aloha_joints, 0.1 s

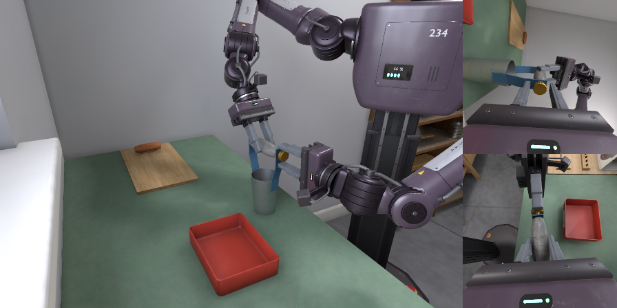R joints 30 121 -52 133 -26 26 -115, 357 -312 973, 30 51 -80, 86 -50 1, 32. L joints 80 -5 -135 59 55 47 -161, 394 -248 971, -51 -86 -1, 4 -4 100, 39. Torso joints 717. Base. Camera 1036 -80 1268, -82 -40 -41, -43 90 -1
[1.390, -0.089, -2.355, 1.027, 0.964, 0.812, -2.805, 0.36, 0.517, 2.118, -0.902, 2.329, -0.449, 0.461, -2.013, 0.29, 0.717, 0.000, 0.000, 0.000]

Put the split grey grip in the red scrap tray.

[1.392, -0.100, -2.374, 1.015, 0.990, 0.799, -2.876, 0.36, 0.516, 2.117, -0.901, 2.329, -0.450, 0.459, -2.012, 0.00, 0.717, 0.000, 0.000, 0.000]
